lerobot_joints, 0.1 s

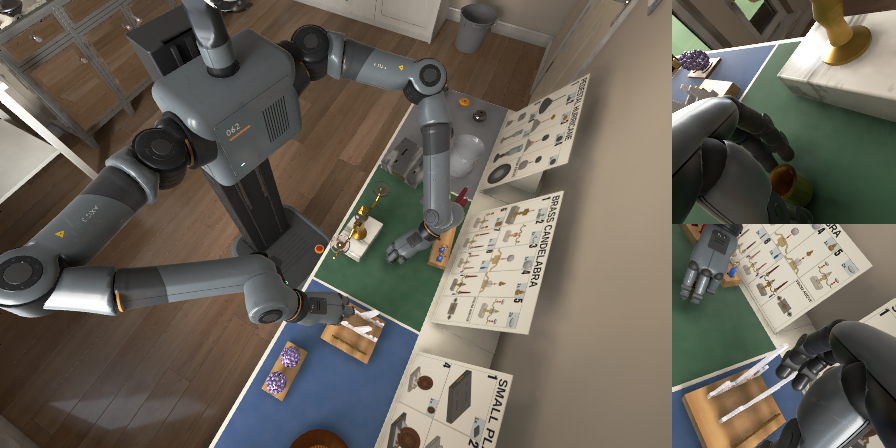R joints 65 92 -80 134 72 -35 21, 500 -181 222, 0 -1 -100, 71 71 0, 60, tips 16 8 124, 27 85 124, 6 85 125, -13 40 66. L joints 71 50 -96 81 134 -50 -91, 521 139 29, 0 0 -100, 33 94 0, 43, tips 17 -17 124, 26 -77 125, 6 -77 124, -13 -40 67. Torso joints 686. Base. Camera 626 -284 996, -30 33 -89, 74 67 0
{"right_j1.pos": 65.3, "right_j2.pos": 91.6, "right_j3.pos": -79.7, "right_j4.pos": 133.6, "right_j5.pos": 71.9, "right_j6.pos": -34.7, "right_j7.pos": 20.8, "right_grip.pos": 63, "right_thumb_x.pos": 16.5, "right_thumb_y.pos": 8.0, "right_thumb_z.pos": 123.8, "right_index_x.pos": 27.0, "right_index_y.pos": 84.9, "right_index_z.pos": 124.5, "right_middle_x.pos": 5.6, "right_middle_y.pos": 84.9, "right_middle_z.pos": 124.7, "right_ring_x.pos": -13.1, "right_ring_y.pos": 40.3, "right_ring_z.pos": 66.4, "left_j1.pos": 71.0, "left_j2.pos": 50.4, "left_j3.pos": -96.2, "left_j4.pos": 81.0, "left_j5.pos": 133.7, "left_j6.pos": -50.1, "left_j7.pos": -90.9, "left_grip.pos": 45, "left_thumb_x.pos": 17.1, "left_thumb_y.pos": -16.9, "left_thumb_z.pos": 123.7, "left_index_x.pos": 26.3, "left_index_y.pos": -76.9, "left_index_z.pos": 124.6, "left_middle_x.pos": 5.6, "left_middle_y.pos": -76.8, "left_middle_z.pos": 124.3, "left_ring_x.pos": -13.1, "left_ring_y.pos": -40.2, "left_ring_z.pos": 66.9, "t1.pos": 685.7, "forward.pos": 0.0, "left.pos": 0.0, "turn_left.pos": 0.0}

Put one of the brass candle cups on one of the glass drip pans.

{"right_j1.pos": 65.3, "right_j2.pos": 91.6, "right_j3.pos": -79.7, "right_j4.pos": 133.6, "right_j5.pos": 71.9, "right_j6.pos": -34.7, "right_j7.pos": 20.7, "right_grip.pos": 63, "right_thumb_x.pos": 16.4, "right_thumb_y.pos": 7.8, "right_thumb_z.pos": 123.8, "right_index_x.pos": 27.4, "right_index_y.pos": 85.0, "right_index_z.pos": 124.5, "right_middle_x.pos": 5.6, "right_middle_y.pos": 85.1, "right_middle_z.pos": 124.8, "right_ring_x.pos": -13.3, "right_ring_y.pos": 40.2, "right_ring_z.pos": 66.1, "left_j1.pos": 71.0, "left_j2.pos": 50.4, "left_j3.pos": -96.2, "left_j4.pos": 81.1, "left_j5.pos": 133.7, "left_j6.pos": -50.1, "left_j7.pos": -90.9, "left_grip.pos": 34, "left_thumb_x.pos": 17.1, "left_thumb_y.pos": -22.9, "left_thumb_z.pos": 123.8, "left_index_x.pos": 26.3, "left_index_y.pos": -71.9, "left_index_z.pos": 124.6, "left_middle_x.pos": 5.6, "left_middle_y.pos": -71.8, "left_middle_z.pos": 124.3, "left_ring_x.pos": -13.1, "left_ring_y.pos": -39.9, "left_ring_z.pos": 67.1, "t1.pos": 685.8, "forward.pos": 0.0, "left.pos": 0.0, "turn_left.pos": 0.0}
